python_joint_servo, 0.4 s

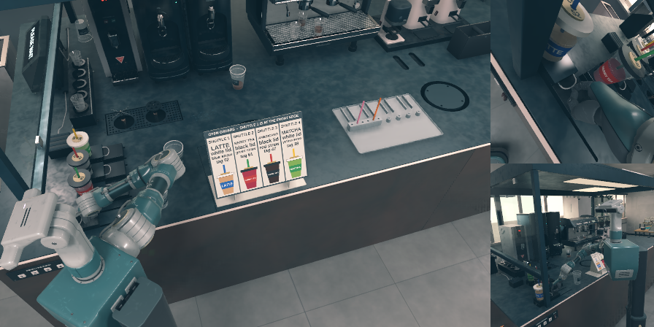R joints 46 67 -75 117 34 -68 81, 453 -263 49, -14 5 -99, 93 -35 -15, 0, tips 33 78 95, 28 109 122, 5 40 64, -10 37 59, -22 38 55. Torso joints 853. Base. Camera -494 189 1438, 30 -57 -77, -88 -47 0
arm.servo_j([0.807, 1.178, -1.317, 2.038, 0.590, -1.181, 1.416])
arm.gripper.move(0.000)
arm.move_thumb(0.033, 0.078, 0.095)
arm.move_index(0.028, 0.109, 0.122)
arm.move_middle(0.005, 0.040, 0.064)
arm.move_ring(-0.010, 0.037, 0.059)
arm.move_little(-0.022, 0.038, 0.055)
torso.move(0.853)
base.move(0.000, 0.000, 0.000)

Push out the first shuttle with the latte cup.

arm.servo_j([0.822, 1.129, -1.311, 2.004, 0.598, -1.190, 1.394])
arm.move_index(0.032, 0.111, 0.121)
arm.move_middle(0.005, 0.039, 0.064)
base.move(0.000, 0.000, -0.001)
